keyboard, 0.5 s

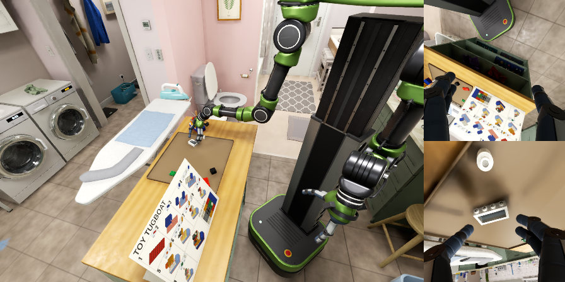R -176 829 1011, -37 84 -40, 63 -9 -77, 73, tips 0 -45 146, 12 46 147, -12 44 147. L 299 614 325, -25 92 31, -6 31 -95, 126, tips 0 75 145, 12 -74 147, -12 -74 147. Base. Camera 880, -4 65 76, 100 6 0

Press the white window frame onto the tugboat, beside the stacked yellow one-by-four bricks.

R> d1 f8 q1 z2 thumb 0 -4 0 index 0 2 -1 middle 0 4 0
